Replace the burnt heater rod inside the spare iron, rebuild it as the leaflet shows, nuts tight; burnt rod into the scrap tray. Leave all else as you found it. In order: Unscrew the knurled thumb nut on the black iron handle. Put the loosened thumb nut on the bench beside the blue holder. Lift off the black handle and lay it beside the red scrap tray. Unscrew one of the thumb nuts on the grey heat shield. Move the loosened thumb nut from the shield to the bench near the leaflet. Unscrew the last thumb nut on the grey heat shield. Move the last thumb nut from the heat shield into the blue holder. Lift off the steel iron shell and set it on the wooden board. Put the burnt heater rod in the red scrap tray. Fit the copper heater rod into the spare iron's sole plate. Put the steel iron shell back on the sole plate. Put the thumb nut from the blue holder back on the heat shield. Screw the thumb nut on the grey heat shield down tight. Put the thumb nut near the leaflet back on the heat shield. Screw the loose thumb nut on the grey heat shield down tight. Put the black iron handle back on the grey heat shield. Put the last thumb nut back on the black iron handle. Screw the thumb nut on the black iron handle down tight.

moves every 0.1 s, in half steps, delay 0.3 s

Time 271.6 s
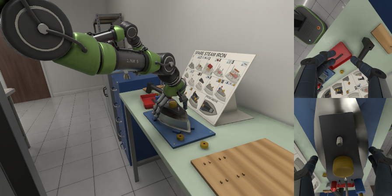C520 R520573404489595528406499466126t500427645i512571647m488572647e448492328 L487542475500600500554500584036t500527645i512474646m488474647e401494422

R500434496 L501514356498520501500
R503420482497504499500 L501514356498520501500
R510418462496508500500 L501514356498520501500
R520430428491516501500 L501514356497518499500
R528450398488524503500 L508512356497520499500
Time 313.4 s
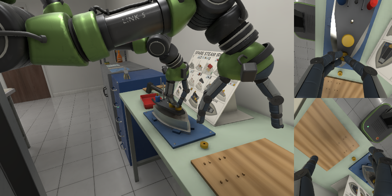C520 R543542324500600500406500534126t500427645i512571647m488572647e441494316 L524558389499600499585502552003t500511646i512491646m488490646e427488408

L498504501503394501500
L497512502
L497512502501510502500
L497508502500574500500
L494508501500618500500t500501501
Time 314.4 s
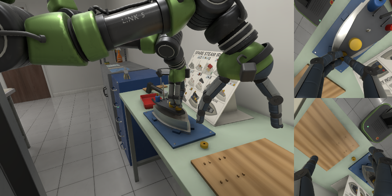C520 R543542324500600500406500534126t500427645i512571647m488572647e441494316 L525559389500600499563501578002t500510645i512491646m488491646e436483403

L497504502500608496500t500502502
L497494502499570498500m500500501
L497490502499518498500
L497492502499460498500
L497494499499416498500m500500499
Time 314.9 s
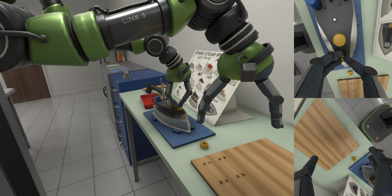C520 R543542324500600500406500534126t500427645i512571647m488572647e442494316 L525559389500600500600500499003t500510645i512490646m488490646e425489410

L499494498500384500500t500499499
L501496497500368500500
L502496499502360499500
L501496502502358499500
L501496502502356499500
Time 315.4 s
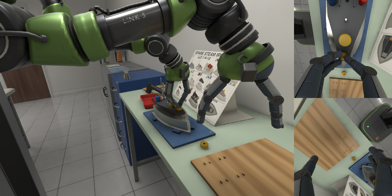C520 R543542324500600500406500534126t500427645i512571647m488572647e441494316 L524558389499600499592501538004t500511646i512490646m488490646e426488409

L499498503502364499500
L498506501503402501500
L497512502503452501500
L497512502501524502500
L496510500500584500500
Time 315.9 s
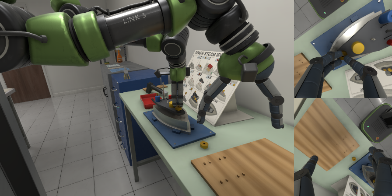C520 R543542324500600500406500534126t500427645i512571647m488572647e441494316 L525558389501600499518501598003t500511646i512490646m488490646e441480401

L496508500498624501500
L494508501500640500500
L494508501500644500500t500501501
L496508500500644500500
L496508500499638498500
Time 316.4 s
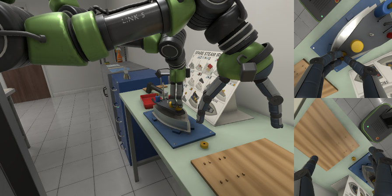C520 R543542324500600500406500534126t500427645i512571647m488572647e441494316 L525559389500600499549501587003t500510645i512490646m488490646e439481402

L496508500499630498500t500502501
L497502502500600496500
L497494502500562496500
L497490502
Lt500501501
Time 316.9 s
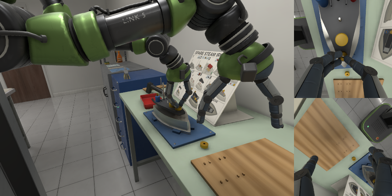C520 R543542324500600500406500534126t500427645i512571647m488572647e442494316 L525559389499600500600501509003t500510645i512490646m488490646e426488409

hold
Lt500499500
hold
Lt500499499
L497498499498492501500
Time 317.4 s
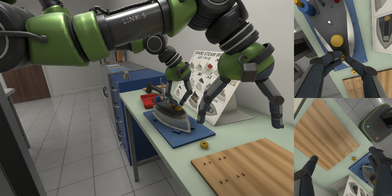C520 R543542324500600500406500534126t500427645i512571647m488572647e441494316 L525558389500600500600500490004t500512646i512490646m488490646e424489411

L497498499498458501500
L497498499500422500500
L498498501500390500500
L500498500502372499500
L502498499502362499500
L502496499502358499500
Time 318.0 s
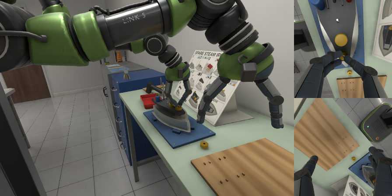C520 R543542324500600500406500534126t500427645i512571647m488572647e441494316 L524558389499600499597501525003t500511645i512490646m488490646e425489409

L503496501502356499500
L501496502503358501500
L499502503503388501500
L497510502
L495514503501504502500
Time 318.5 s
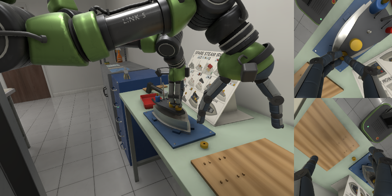C520 R543542324500600500406500534126t500427645i512571647m488572647e441494316 L525558389500600499541501591003t500511645i512490646m488490646e436483403

L494510501500568500500
L494508501500614500500
L494508501500636500500t500501501m500500501
L496508500500644500500i500500501
L497508502500646500500
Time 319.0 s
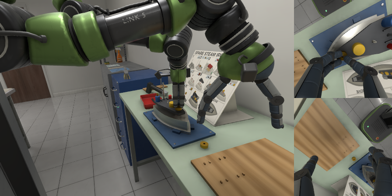C520 R543542324500600500406500534126t500427645i512571647m488572647e441494316 L525559389500600500526500597003t500510645i512490646m488490646e444478400

L497508502500640500500
L497508502501632497500
L497504502500612496500t500501501
L497496502500574496500
L497490502499524498500
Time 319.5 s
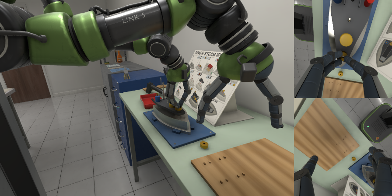C520 R543542324500600500406500534126t500427645i512571647m488572647e442494316 L525559389499600500595501531003t500511645i512490647m488491647e428487408

L498490501499464498500t500500501
L498492501500420500500
L497496499500388500500t500499500
L499496498500370500500
L500498500501360497500t500500499
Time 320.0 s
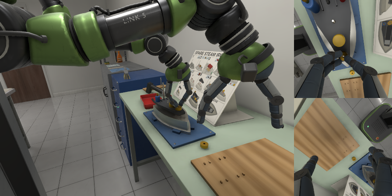C520 R543542324500600500406500534126t500427645i512571647m488572647e442494316 L525558390499600500600501505004t500511646i512490647m488491647e424489411

L503496501502356496500
L503496501503356498500
L501496502503362501500
L498504501501398502500
L497512502501446502500
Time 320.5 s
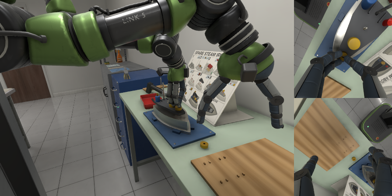C520 R543542324500600500406500534126t500427645i512571647m488572647e441494316 L525558389500600499555501583003t500511645i512490647m488491647e433485405

L496514500501518502500
L497510502500578500500
L495508503500620500500
L495508503500638500500m500499500
L495508503500644500500
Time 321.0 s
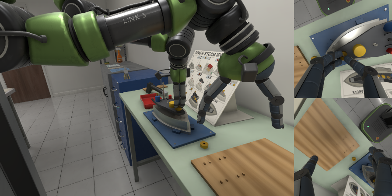C520 R543542324500600500406500534126t500427645i512571647m488572647e441494316 L525559389500600500514500599003t500511645i512490647m488491647e445477400

L495508503502646499500
L495508503501640497500
L495508503501632497500t500499501
L496502505500604496500
L496494505500564496500
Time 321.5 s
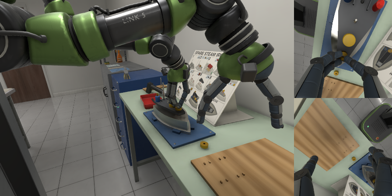C520 R543542324500600500406500534126t500427645i512571647m488572647e442494316 L525559389499600500589501545003t500511645i512490647m488491646e430486406

L495490503499510498500t500500501
L497492502500454500500
L499492498500412500500
L499496498500384500500t500500499
L501496497501368497500
